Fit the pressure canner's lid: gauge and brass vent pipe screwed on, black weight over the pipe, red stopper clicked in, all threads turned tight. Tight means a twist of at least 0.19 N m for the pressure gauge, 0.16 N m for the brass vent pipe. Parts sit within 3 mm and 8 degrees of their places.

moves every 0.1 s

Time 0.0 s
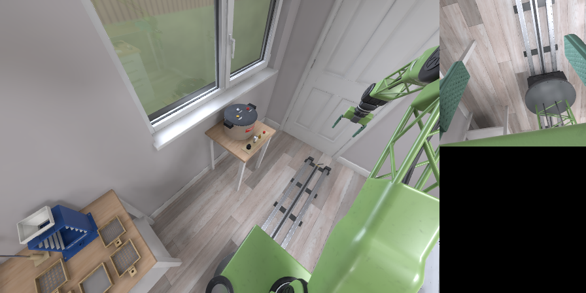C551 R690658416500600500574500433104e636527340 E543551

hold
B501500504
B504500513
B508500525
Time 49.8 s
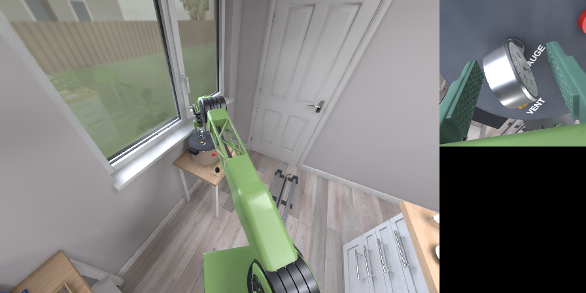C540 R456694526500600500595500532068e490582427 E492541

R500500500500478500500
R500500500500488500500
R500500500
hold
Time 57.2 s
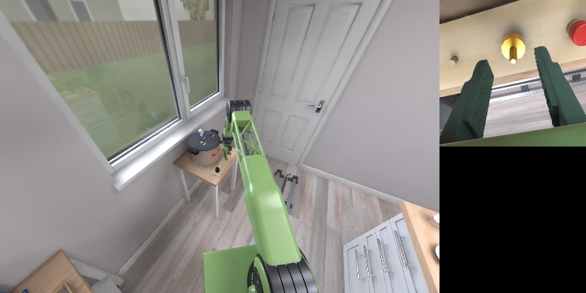C540 R515747506500600500551500586044e524590437 E492541

R499522501
R499522500
R500519500
R500514500
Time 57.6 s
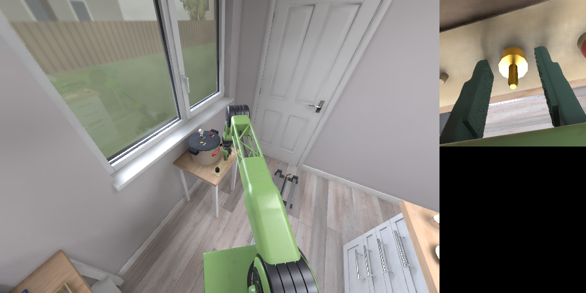C540 R515756506500600500551500586044e524598439 E492541

R500507500
R500502500
hold
hold
R500500500500500499460
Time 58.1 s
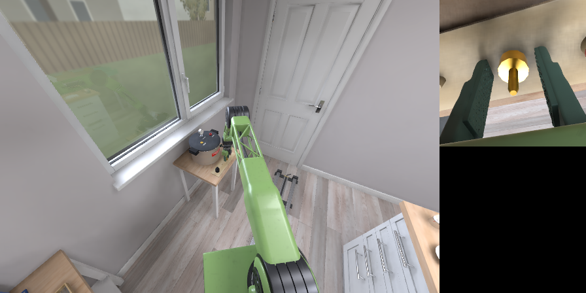C540 R515757506499600500551500586044e524600439 E492541

R500500500500500499460
R500500500500500500460
R500500500500500500466
hold
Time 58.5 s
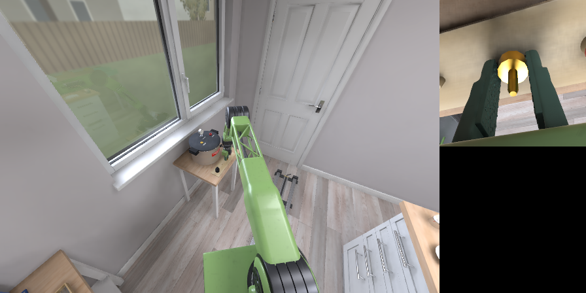C540 R515757506500600500551500586027e523600439 E492541

hold
R501498500
R501490500
R500480500
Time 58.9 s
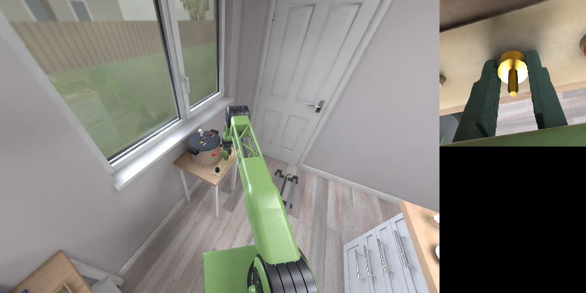C540 R515755506500600500551500586027e523598439 E492541

R500468500
R500459500
R500451500
R500448500
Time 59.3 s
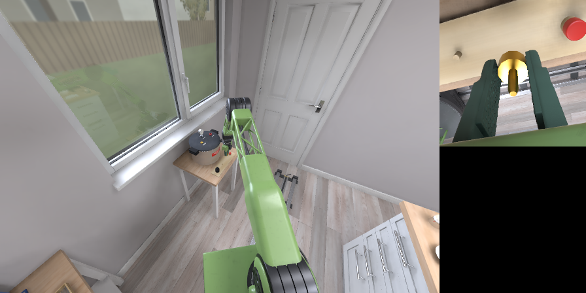C540 R515739506500600501551499586027e524584435 E492541

R499447500
R497446500
R492447500
R486449500
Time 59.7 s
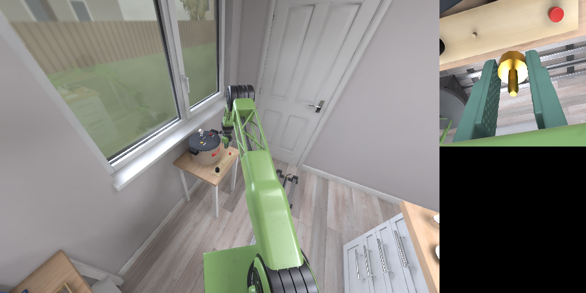C540 R513716506500600501551499586027e523567429 E492541

R476454500
R467459500
R459469500
R454477500
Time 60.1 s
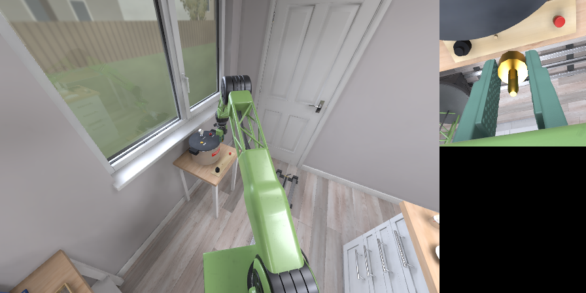C540 R500698506500600500551499586027e516556423 E492541

R449487500
R447493500
R447497500
R447499500500500501500
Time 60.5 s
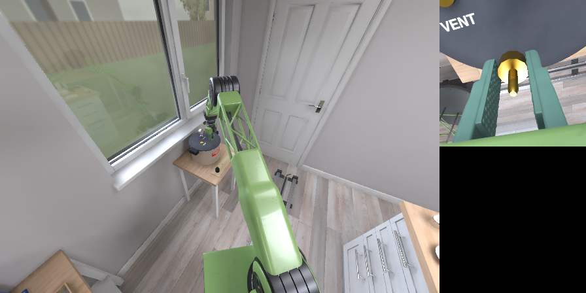C540 R478694506501600500551500586027e502557420 E492541

R451501499
R458501500
R469499500
R479500500
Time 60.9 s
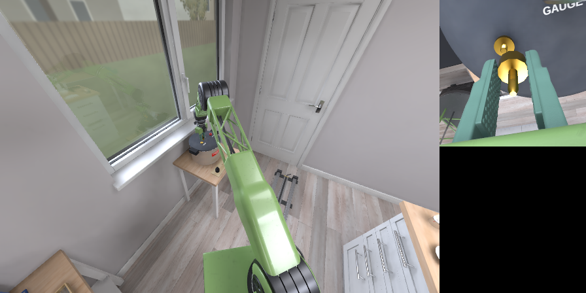C540 R460694505500600500551500586027e491561419 E492541

R490500500
hold
hold
hold
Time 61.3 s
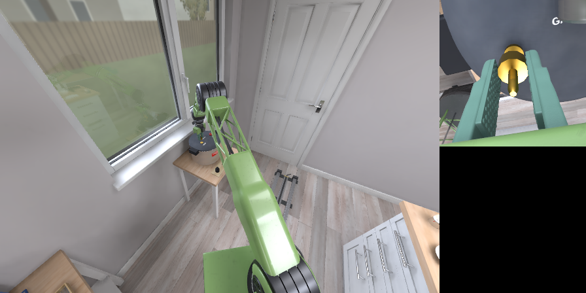C540 R457694505500600500551500586027e489562419 E492541

R502506498
R505511497
R505512497
R502511499
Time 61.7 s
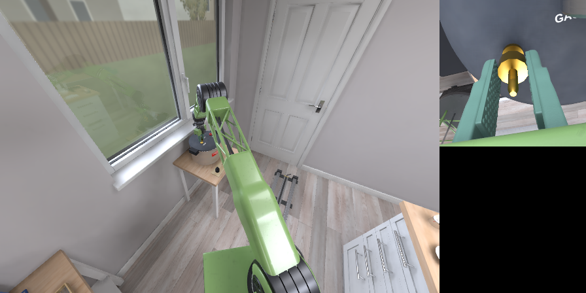C540 R459698504500600500551500586027e490563419 E492541

R500510500
R500510500
R500505500
hold
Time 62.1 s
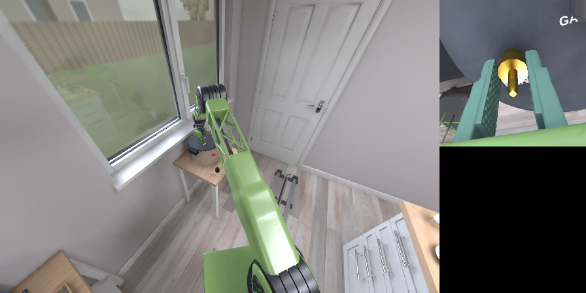C540 R459701504500600500551500586027e490565420 E492541

hold
R500502500500508500500
R500502500500517500500
R500502500500528500500
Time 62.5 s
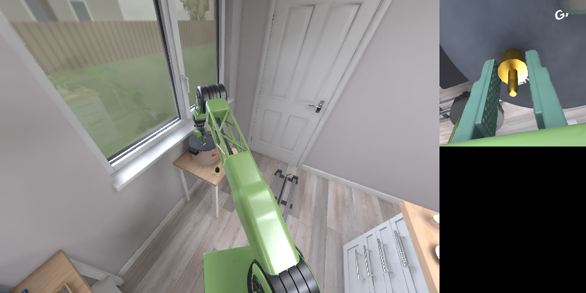C540 R459701504500600500565500576027e490565420 E492541

R500502500499537500500
R500502500499540500500
R500502500500541500500
R500502500500541500500
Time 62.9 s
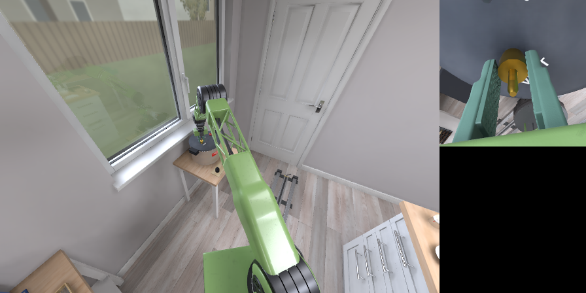C540 R459701504500600500596500527027e490565420 E492541

R500502500500541500500
R500502500500541500500
R499502500500541500500
R499502500500541500500
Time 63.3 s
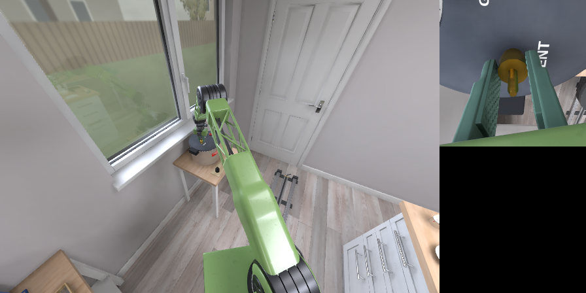C540 R459701504500600500595500468027e490565420 E492541

R499502500500541500500
R499502500500541500500
R499502500499542500500
R499502500499542500500
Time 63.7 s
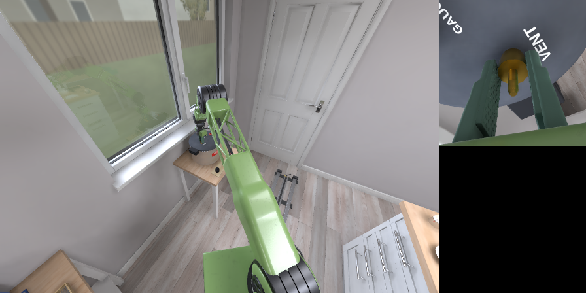C540 R459701504500600500559500419027e490565420 E492541

R499502500500541500500
R499502500500541500500
R499501500500541500500
R498501501500541500500
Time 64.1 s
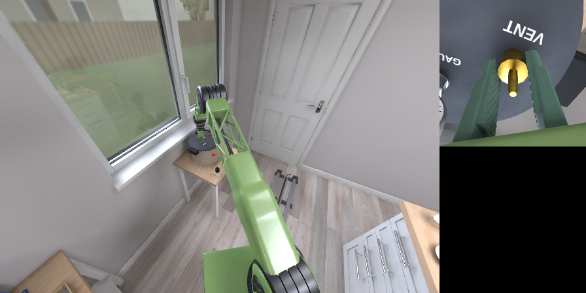C540 R459701504500600500503500400027e490565420 E492541

R498501501500541500500
R498501501500541500500
R498501501500541500500
R498501501500541500500
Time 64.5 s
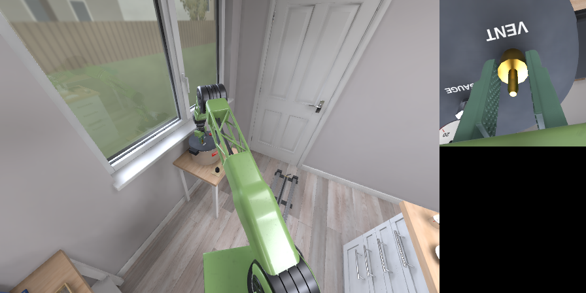C540 R459701504500600500446500416027e490565420 E492541

R498501501500540500500
R498501501500533500500
R499501501500523500500
R499501501500512500500
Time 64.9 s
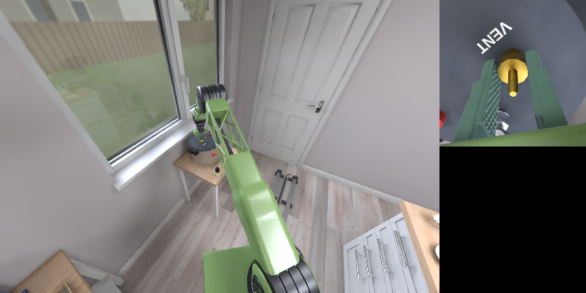C540 R459701504500600500416500445027e490565420 E492541

R499501501500505500500
hold
hold
R499501502500500500511
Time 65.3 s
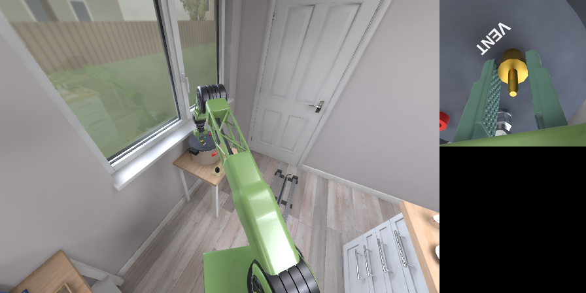C540 R459701504500600500415500447027e490565420 E492541

hold
hold
hold
R500500499500499500500
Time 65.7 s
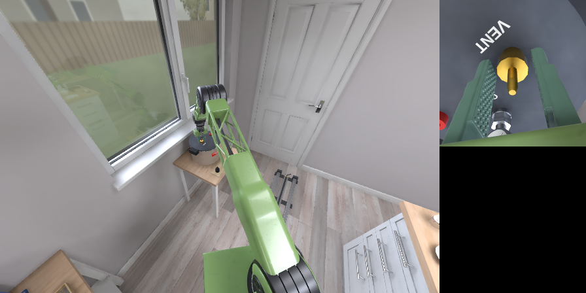C540 R459701504500600500415500447038e490566420 E492541

R500501500500492500500
R500500500500483500500
R500500500500472500500
R500500500500464500500
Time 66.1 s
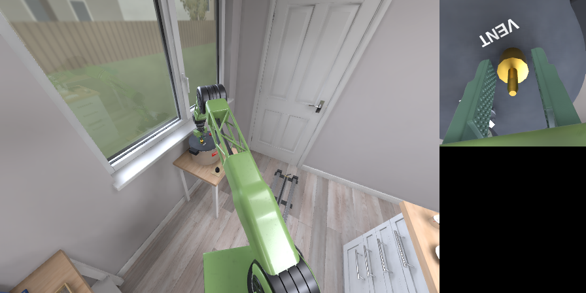C540 R459702504500600500436500423038e489566420 E492541

R500500500500460501500
R500500500500459501500
R500500500500459500500
R500500500500459500500
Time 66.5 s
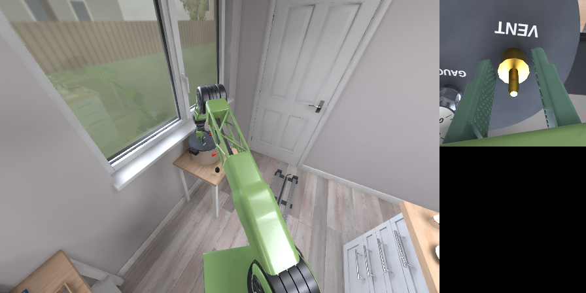C540 R459702504500600500491500400038e490565420 E492541

R500500500500459500500
R500500500500459500500
R499500500500459500500
R500500500500459500500
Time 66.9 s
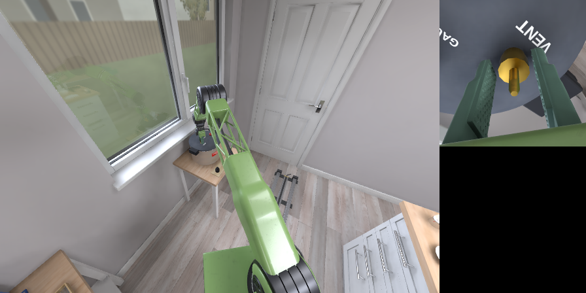C540 R459702504500600500550500414038e490565420 E492541

R500500500500459500500
R500500500500459500500
R500500500500459500500
R500500500500459500500
